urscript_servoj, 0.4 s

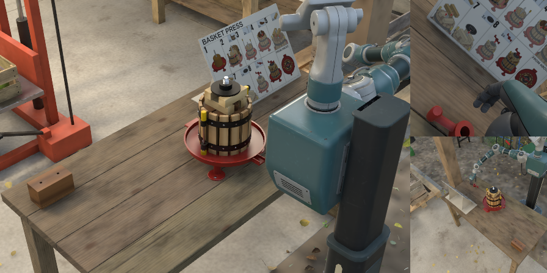R joints 66 89 -97 70 132 -31 -49, 441 -607 67, -1 0 -100, 100 9 -1, 54, tips 15 12 124, 24 81 125, 6 81 125, -10 40 66, -21 39 59. Torso joints 651. Base. Camera -572 988 1258, 57 -57 -59, -71 -71 0
servoj([1.1559, 1.5479, -1.6950, 1.2188, 2.3054, -0.5447, -0.8601])
rq_move(112)
set_thumb([0.015, 0.012, 0.124])
set_index([0.024, 0.081, 0.125])
set_middle([0.006, 0.081, 0.125])
set_ring([-0.010, 0.040, 0.066])
set_little([-0.021, 0.039, 0.059])
set_torso([0.651])
set_base([0.000, 0.000, 0.0000])

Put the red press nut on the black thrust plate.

servoj([1.0874, 1.5124, -1.7155, 1.1686, 2.4686, -0.5033, -0.9915])
set_index([0.024, 0.080, 0.125])
set_ring([-0.010, 0.041, 0.066])
